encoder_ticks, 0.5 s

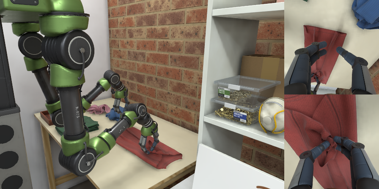R joints -14 -6 116 -16 -73 -157, 474 -155 23, 0 0 -100, -98 18 0, 10, tips 0 -14 146, 12 13 147, -12 14 147. L joints -10 8 120 -12 -89 -165, 529 166 132, 0 0 -100, 99 15 0, 24, tips 0 21 145, 12 -20 147, -12 -20 147. Torso joints 603. Base. Camera -162 -878 587, 61 75 -27, 77 -63 0
1892,1979,3365,1867,1220,267,10,0,-14,146,12,13,147,-12,14,147,1937,2134,3412,1915,1039,166,24,0,21,145,12,-20,147,-12,-20,147,603,0,0,2048

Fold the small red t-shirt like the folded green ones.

1888,1972,3371,1865,1219,270,0,0,-4,146,12,5,147,-12,4,147,1937,2134,3412,1915,1039,166,24,0,21,145,12,-20,147,-12,-21,147,603,0,0,2048
